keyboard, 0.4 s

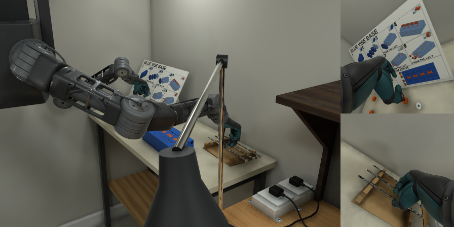R 232 548 1132, -1 100 0, 87 0 50, 15, tips 15 32 124, 24 63 125, 6 62 125, -10 40 66. L -144 475 1508, 5 100 7, -55 9 -83, 14, tips 18 -27 106, 17 -68 107, 6 -43 75, -10 -40 66. Base. Camera 595, 0 34 94, 100 0 0

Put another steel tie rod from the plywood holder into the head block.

R> d2 f12 s1 x14 thumb 1 6 -2 index 0 -3 -1 middle 0 -3 -1 ring 0 0 -3
